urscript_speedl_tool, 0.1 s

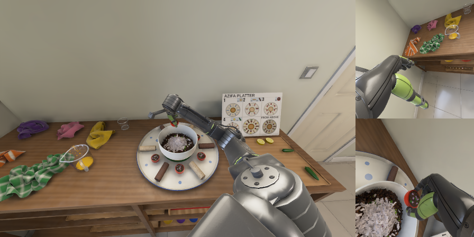R -20 446 551, 27 96 8, -31 0 95, 27, tips 15 18 124, 15 76 125, 7 44 69, -10 41 61, -22 40 55. L -510 146 -161, 0 100 0, 64 0 -77, 96, tips 15 12 123, 21 -106 124, 4 -106 125, -13 -107 122, -28 -104 102. Base. Head -40 37. Camera 614, 0 60 80, 100 0 0

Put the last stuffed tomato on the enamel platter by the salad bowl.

speedl(in_tool([0.214, 0.089, -0.046, 0.00, 0.00, 0.00]), a=5) # right
rq_move(222) # right
set_thumb([0.000, 0.000, 0.000]) # right
set_index([0.000, 0.000, 0.000]) # right
set_middle([0.000, 0.000, 0.000]) # right
set_ring([0.000, 0.000, 0.000]) # right
set_little([0.000, 0.000, 0.000]) # right
speedl(in_tool([0.000, 0.000, 0.000, 0.00, 0.00, 0.00]), a=5) # left
rq_move(0) # left
set_thumb([0.000, 0.000, 0.000]) # left
set_index([0.000, 0.000, 0.000]) # left
set_middle([0.000, 0.000, 0.000]) # left
set_ring([0.000, 0.000, 0.000]) # left
set_little([0.000, 0.000, 0.000]) # left
set_base([0.000, 0.000, 0.00])
set_head([0.00, 0.00])
